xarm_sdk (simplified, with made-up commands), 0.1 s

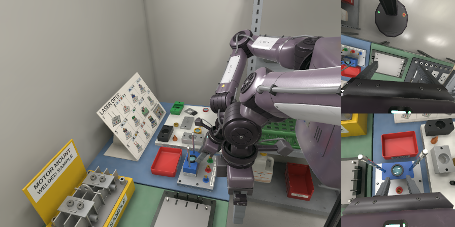R 418 -224 80, 49 -8 -87, -16 -99 0, 45. L 323 131 303, 0 0 -100, 0 100 0, 110. Base. Camera 387 491 782, 15 -82 -56, -99 -12 -9
right.set_servo_cartesian([418.3, -224.3, 79.8, 180.0, -29.9, -9.3])
right.set_gripper_position(345)
left.set_servo_cartesian([323.2, 131.0, 303.1, 179.9, -0.2, -180.0])
left.set_gripper_position(850)
base.move(0.0, 0.0, 0.0)

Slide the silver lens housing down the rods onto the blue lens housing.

right.set_servo_cartesian([402.4, -233.0, 84.2, 180.0, -29.8, -3.2])
right.set_gripper_position(654)
left.set_servo_cartesian([322.9, 131.0, 303.1, 179.9, -0.1, -180.0])
base.move(-0.1, -0.1, 0.0)
